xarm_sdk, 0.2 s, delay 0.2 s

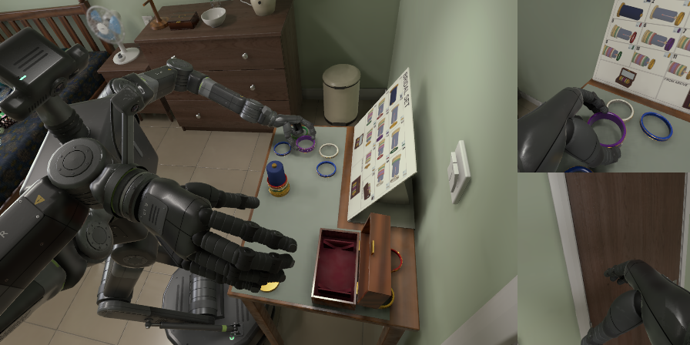R 397 -361 594, 83 1 -56, 30 -85 43, 96, tips 15 -12 123, 21 106 124, 4 106 125, -13 107 122, -28 104 102. L 520 282 47, 34 -57 -74, -90 -43 -8, 60, tips 16 -10 125, 23 -82 125, 6 -89 126, -10 -41 61, -21 -40 55. Camera 430 -557 915, -8 64 -76, 98 -9 -18
right.set_servo_cartesian([396.8, -361.1, 593.9, 142.0, -45.1, 48.4])
right.set_gripper_position(850)
right.move_thumb(14.9, -12.0, 123.1)
right.move_index(21.1, 105.6, 124.2)
right.move_middle(3.9, 106.3, 125.3)
right.move_ring(-12.6, 106.7, 121.6)
right.move_little(-28.2, 104.3, 102.2)
left.set_servo_cartesian([519.6, 282.3, 47.5, -174.0, -41.5, -68.3])
left.set_gripper_position(533)
left.move_thumb(15.6, -10.3, 124.8)
left.move_index(23.5, -81.8, 125.3)
left.move_middle(5.9, -89.1, 125.7)
left.move_ring(-9.6, -40.7, 60.9)
left.move_little(-21.1, -39.9, 55.2)

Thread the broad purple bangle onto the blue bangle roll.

right.set_servo_cartesian([396.8, -361.3, 593.5, 142.1, -45.1, 48.3])
left.set_servo_cartesian([485.4, 239.6, 120.3, -174.0, -41.5, -71.7])
left.set_gripper_position(429)
left.move_thumb(14.4, -12.3, 124.0)
left.move_index(23.5, -85.2, 125.6)
left.move_middle(6.4, -83.5, 125.1)
left.move_ring(-9.6, -41.6, 58.4)
left.move_little(-21.3, -40.6, 54.3)
